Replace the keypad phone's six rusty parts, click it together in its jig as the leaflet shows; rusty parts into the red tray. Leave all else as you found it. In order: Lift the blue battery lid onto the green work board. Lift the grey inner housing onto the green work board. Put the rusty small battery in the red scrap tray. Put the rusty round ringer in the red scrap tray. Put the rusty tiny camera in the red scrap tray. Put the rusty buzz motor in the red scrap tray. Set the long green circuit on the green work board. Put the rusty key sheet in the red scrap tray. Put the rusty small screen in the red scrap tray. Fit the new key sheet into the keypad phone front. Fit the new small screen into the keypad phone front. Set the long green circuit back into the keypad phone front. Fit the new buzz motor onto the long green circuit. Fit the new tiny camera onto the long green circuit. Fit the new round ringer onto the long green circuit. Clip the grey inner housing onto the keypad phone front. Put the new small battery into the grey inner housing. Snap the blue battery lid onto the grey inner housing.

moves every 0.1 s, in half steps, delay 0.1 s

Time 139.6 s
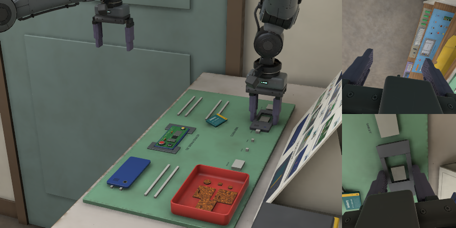C526 R558662576500600500592500461049e555540522 L454636654500600500593500463094e385591596

R500490500
R500484500
R489476498
R471468490
R444474479
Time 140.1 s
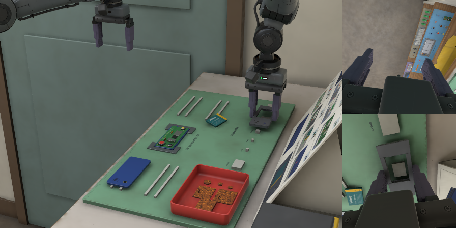C526 R557658575500600500592500461049e556538521 L454636654500600500593500463094e385591596

R418488471
R398500464
R393502461
R392500460
R391500461
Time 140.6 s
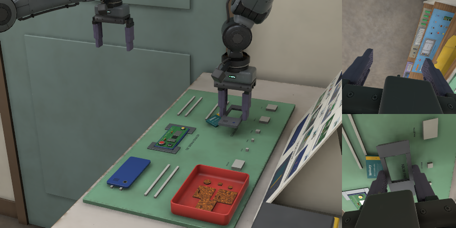C526 R535655567501600500592499461049e556536515 L454636654500600500593500463094e385591596

R391500461
R391500461e492526504
R403500465e492528509
R422502473500498500500
R448506481
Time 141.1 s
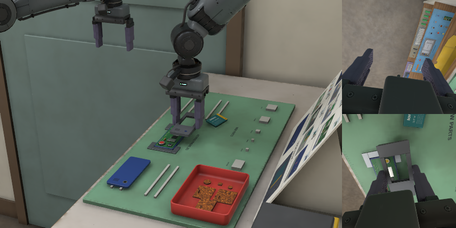C526 R505655557500600500592500461049e554542515 L454636654500600500593500463094e385591596

R475514490
R492518497
R498514499
R500508500
hold
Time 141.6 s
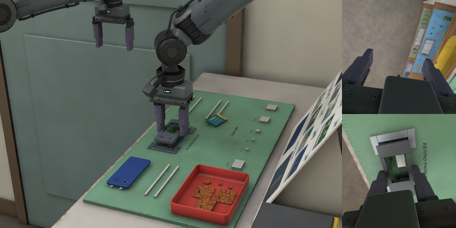C526 R498658554500600500593500462049e552547516 L454636654500600500593500463094e385591596

hold
hold
R500504500
R498508499
R498508499
R500506500
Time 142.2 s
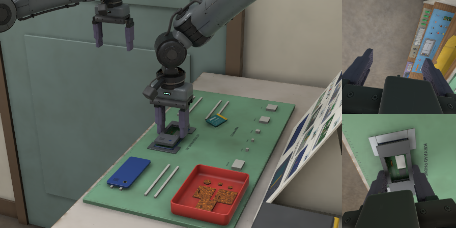C526 R498659554500600500593500462049e551547516 L454636654500600500593500463094e385591596

R500504500
R500504500
R500504500
hold
hold
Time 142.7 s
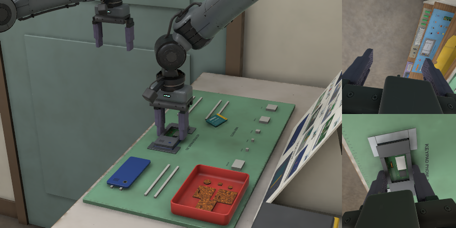C526 R498661554500600500593500462049e551548516 L454636654500600500593500463094e385591596

R500506500
R500510500
R500514500
R500518500
R500518500
hold
R500512500
R500506500
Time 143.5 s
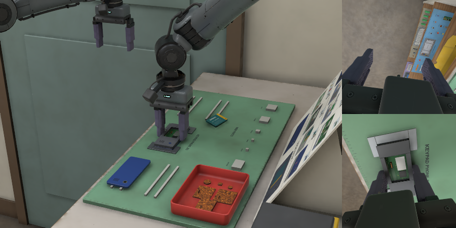C526 R498661554500600500593500462049e551548516 L455636653500600500593500463094e385591596

R500502500
R500500500
hold
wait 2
R500500500500500500513
hold
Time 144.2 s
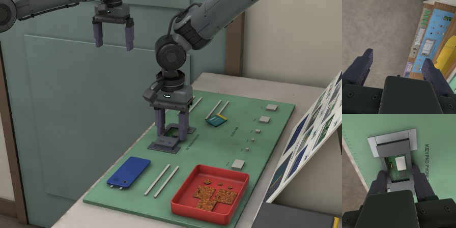C526 R498661554500600500593500462049e551548516 L454636654500600500593500463094e385591596

hold
hold
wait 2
R500498500
R500494500
R500490500
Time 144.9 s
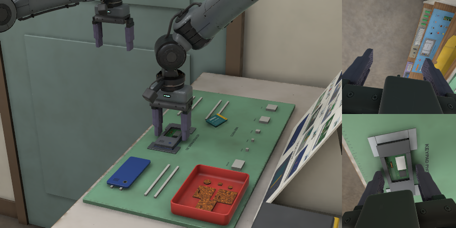C526 R498661554500600500593500462062e551548516 L454636654500600500593500463094e385591596

R500488500
R500488500
hold
R500498500
hold
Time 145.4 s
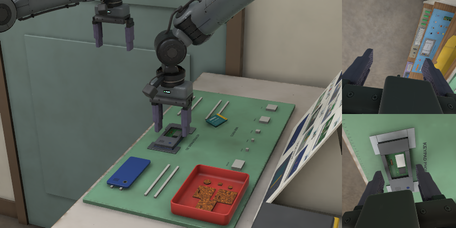C526 R498658554500600500593500462062e552547516 L454636654500600500593500463094e385591596

hold
R502492501500498500476
R503486502500490500500
R512486508500468500500
R521490515502446501500
R528496519503428502500
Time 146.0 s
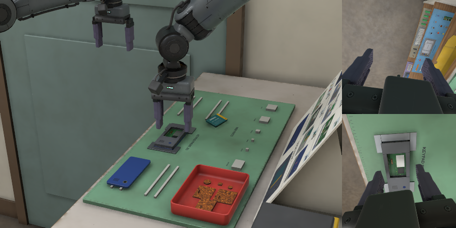C526 R499655555500600500598500479058e552545516 L454636654500600500593500463094e385591596

R531500522505414503500
R533500523505408503500
R535498524508408503500
R535500524509408501500
R536500522509406501500
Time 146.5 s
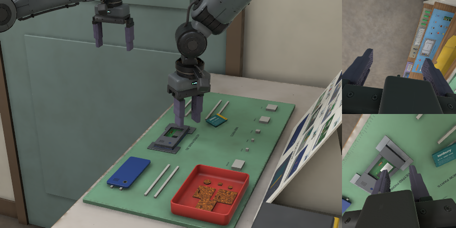C526 R508655561496600504582501558038e555539515 L454636654500600500593500463094e385591596

R535500524510406500500
R535500524513408499500e507482505
R533500523513408499500
R533498525514408497500
R533500525514408497500
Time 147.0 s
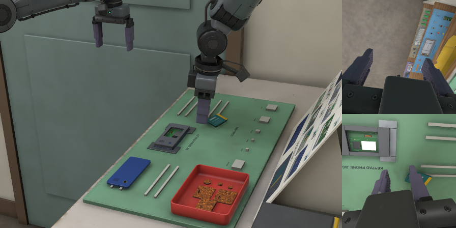C526 R518655568490599509506492599038e556535516 L454636654500600500593500463094e385591596

R535500524515408496500
R533498523516412494500
R530498520515420496500
R521500515513440499500
R512502511510464500500
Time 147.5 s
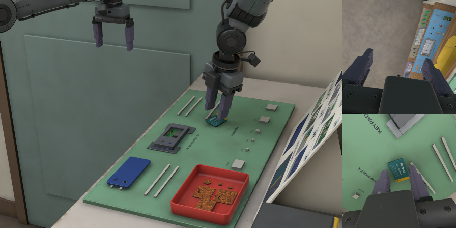C526 R527655574485598513433481571038e557533516 L454636654500600500593500463094e385591596

R505506503507482500500
R500508500
R500508500
R500508500
hold
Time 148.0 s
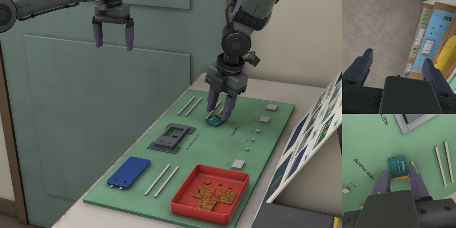C526 R528656575483597515425477562038e557533516 L454636654500600500593500463094e385591596

R500502500
hold
hold
R499506502
R498512503497502501500
R496512502
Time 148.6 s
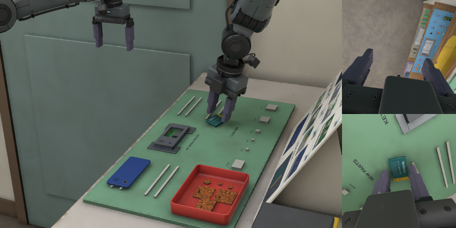C526 R528658575483597515425478562038e557534517 L454636654500600500593500463094e385591596

R499510502
R500510500
R497508501
R497506501
hold
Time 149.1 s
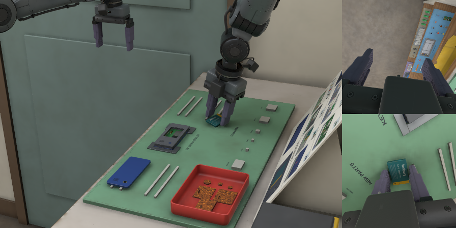C526 R527660576483598514425478563038e556536518 L454636654500600500593500463094e385591596

hold
hold
hold
R500500500500500500493
hold
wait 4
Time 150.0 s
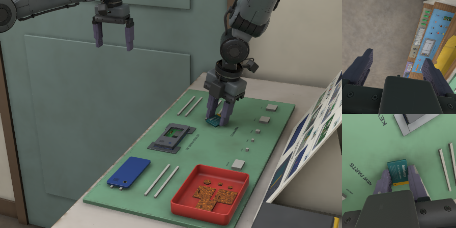C526 R527661575483598514425478563033e556537518 L454636654500600500593500463094e385591596

R500498500500500500497
R500496500
R502490501
R500482500
R497478498497510501500
R492476494495526504500
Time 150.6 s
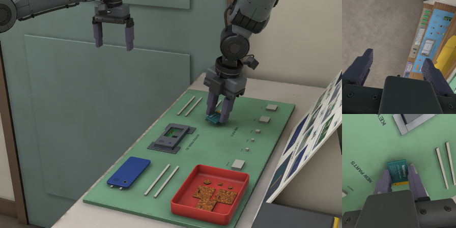C526 R527658576483598514425478563033e556535518 L454636654500600500593500463094e385591596

R482482490492546504500
R475492483487568505500
R470500480484582506500
R468500480482588505500e499504504
R467500477482592505500
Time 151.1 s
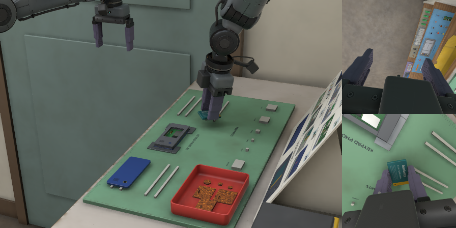C526 R521655571486598512475485596033e556534515 L454636654500600500593500463094e385591596

R468500480485592504500
R467502477485592504500
R469500478485592504500
R468500480486592503500
R469500478487592501500
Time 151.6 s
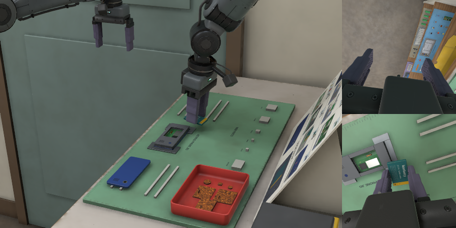C526 R513655566491599508552498586033e556536515 L454636654500600500593500463094e385591596

R468500480490594500500
R468500480491594499500
R469500478491592499500
R469500478491590499500e494518508
R472500481492580497500
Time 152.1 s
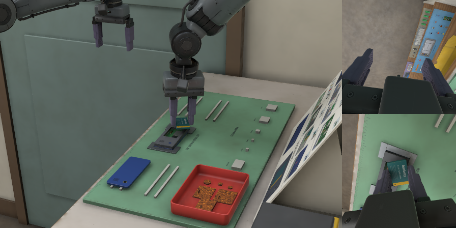C526 R503655560496600503600504505033e554541515 L454636654500600500593500463094e385591596

R479500488493564495500
R485504490495544497500
R493510495498520496500
R499512497498506499500
R500510500
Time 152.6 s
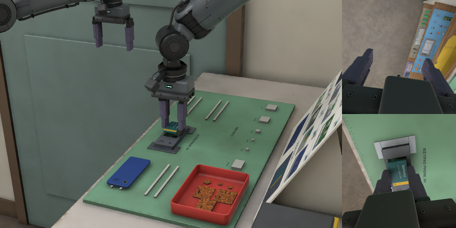C526 R499656557500600500593500463033e552546517 L454636654500600500593500463094e385591596

R502508501500500500500
hold
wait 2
R500502500
R500504500501500498500
R500506500
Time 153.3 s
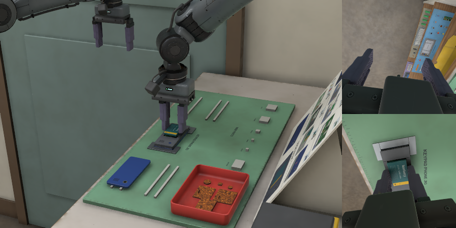C526 R499658557500600500593500462033e552547517 L454636654500600500593500463094e385591596

R500506500
R500504500
R500504500
hold
hold
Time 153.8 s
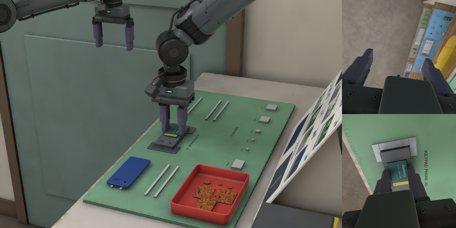C526 R499659557501600500593499462033e551548517 L454636654500600500593500463094e385591596

hold
R500500500502500501505
hold
R500500500500500500500
hold
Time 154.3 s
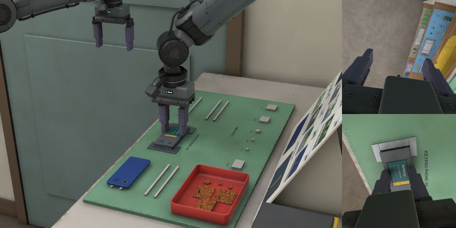C526 R499659557500600501593500462037e551548517 L454636654500600500593500463094e385591596

R500498500
R500494500
R500490500
R500486500
R500488500
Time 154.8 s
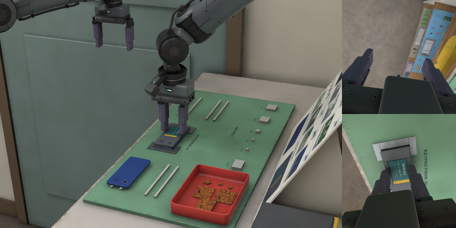C526 R499658557500600500593500462038e552547517 L454636654500600500593500463094e385591596

R500494500
hold
hold
R499494497500500500527
R494490491
R483492469
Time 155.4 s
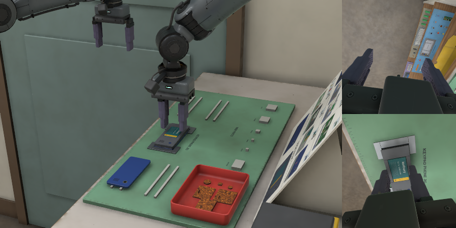C526 R499656557500600501593500462038e552546516 L454636654500600500593500463094e385591596

R468498441
R451500416
R441500399
R442500397
R446500402e488504468
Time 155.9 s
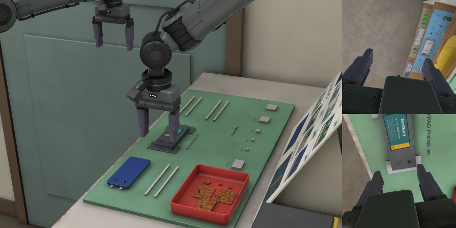C526 R488655539500600500593500462065e551544508 L454636654500600500593500463094e385591596

R448500406500502500500
R451500413
R463500433
R482500463
R495502487
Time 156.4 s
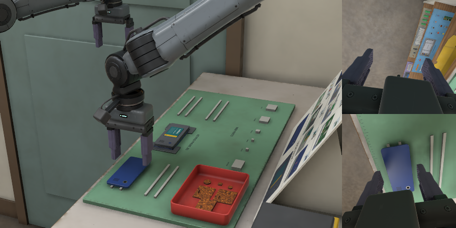C526 R475655515500600500592500461065e546549500 L454636653500600500593500463094e385591596

R498508496
R499510502
R499510502
hold
R500502500
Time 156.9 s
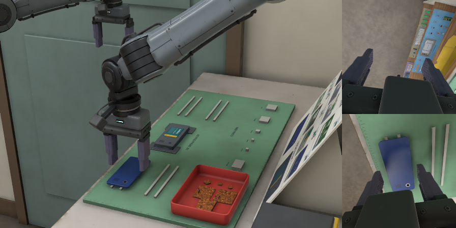C526 R474657513500600500592500461065e544551500 L454636654500600500593500463094e385591596

hold
hold
R502506501
R502514501
R500514500
R500510500
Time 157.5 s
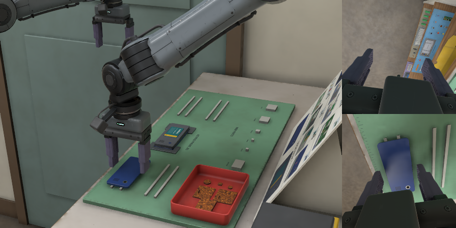C526 R474658513500600500592500461065e544552500 L454636654500600500593500463094e385591596

R500508500
R500508500
R500506500
R500504500
hold
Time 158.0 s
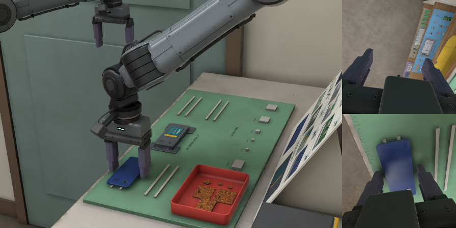C526 R474661513500600500592500461065e543553500 L454636654500600500593500463094e385591596

hold
hold
R500500500500500500460
R500500500500500500460
R500500500500500500460
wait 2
R500500500500500500460
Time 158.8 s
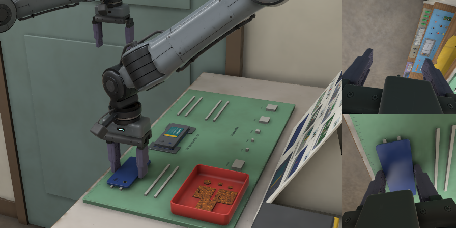C526 R474661513500600500592500461053e543553501 L454636654500600500593500463094e385591596

R500500500500500500490
R500500500500500500490
R500498500500500500490
R500496500
R500490500
R502484501
R506478509
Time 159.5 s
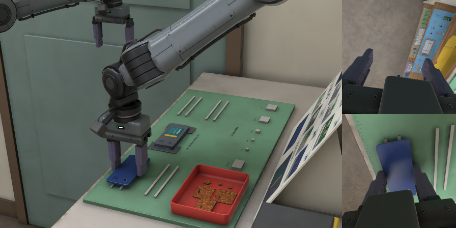C526 R474659513500600500592500461052e544552500 L454636654500600500593500463094e385591596

R513474523
R528480548
R539492573
R550498590
R555500596e523480540
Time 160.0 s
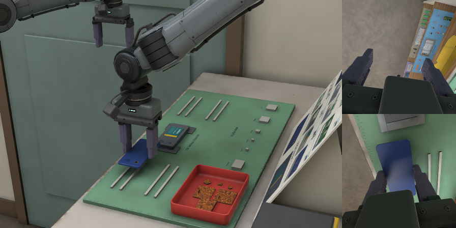C526 R481655526501600501592500461052e548546502 L454636654500600500593500463094e385591596

R558500596499498502500e518492544
R558500596e512502542
R548500582
R536500564
R523504540
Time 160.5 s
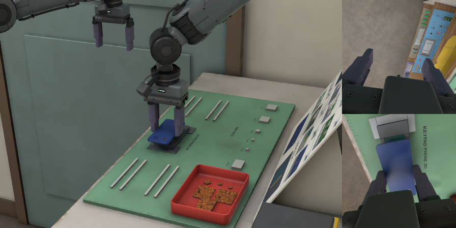C526 R495655550500600500593500462052e552544513 L454636654500600500593500463094e385591596

R512512518
R501514506
R497512501
R500508500
hold
